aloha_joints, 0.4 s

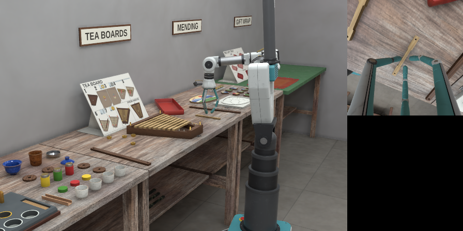R joints 62 92 -64 101 -90 84 -70, 411 -503 40, 0 0 -100, -19 -98 0, 27, tips 0 -20 200, 18 10 200, -17 10 200. Torso joints 285. Base. Camera -212 1920 687, 32 -91 -26, -94 -33 1
[1.090, 1.608, -1.114, 1.766, -1.579, 1.458, -1.216, 0.16, 0.000, -0.020, 0.200, 0.018, 0.010, 0.200, -0.017, 0.010, 0.200, 0.285, 0.000, 0.000, 0.000]

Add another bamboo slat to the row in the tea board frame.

[1.079, 1.605, -1.124, 1.767, -1.586, 1.436, -1.214, 0.16, 0.000, -0.020, 0.200, 0.018, 0.010, 0.200, -0.017, 0.010, 0.200, 0.285, 0.000, 0.000, 0.000]
